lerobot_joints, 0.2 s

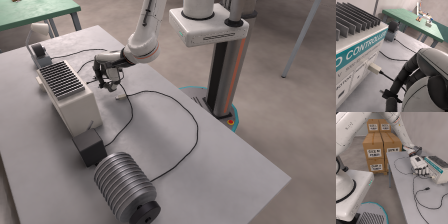R joints -50 45 93 -77 78 130, 585 326 900, 30 -6 -95, 43 -88 19, 0, tips 24 52 154, 26 82 155, 9 64 89, -15 61 79, -31 59 72. Torso joints 591. Base. Camera 542 1060 1457, -20 -67 -71, -96 29 0
{"j1.pos": -50.2, "j2.pos": 45.4, "j3.pos": 93.0, "j4.pos": -77.3, "j5.pos": 78.3, "j6.pos": 130.3, "grip.pos": 0, "thumb_x.pos": 23.9, "thumb_y.pos": 51.6, "thumb_z.pos": 153.7, "index_x.pos": 25.8, "index_y.pos": 81.8, "index_z.pos": 155.3, "middle_x.pos": 8.9, "middle_y.pos": 63.8, "middle_z.pos": 89.4, "ring_x.pos": -14.5, "ring_y.pos": 61.0, "ring_z.pos": 79.3, "little_x.pos": -31.1, "little_y.pos": 59.3, "little_z.pos": 72.0, "t1.pos": 590.7, "forward.pos": 0.0, "left.pos": 0.0, "turn_left.pos": 0.0}

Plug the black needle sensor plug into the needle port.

{"j1.pos": -50.2, "j2.pos": 46.9, "j3.pos": 90.7, "j4.pos": -78.2, "j5.pos": 80.2, "j6.pos": 129.7, "grip.pos": 0, "thumb_x.pos": 25.6, "thumb_y.pos": 60.6, "thumb_z.pos": 149.6, "index_x.pos": 26.8, "index_y.pos": 72.9, "index_z.pos": 151.3, "middle_x.pos": 8.9, "middle_y.pos": 63.9, "middle_z.pos": 89.4, "ring_x.pos": -15.0, "ring_y.pos": 61.7, "ring_z.pos": 78.9, "little_x.pos": -30.1, "little_y.pos": 58.6, "little_z.pos": 72.8, "t1.pos": 590.7, "forward.pos": 0.0, "left.pos": 0.0, "turn_left.pos": 0.0}
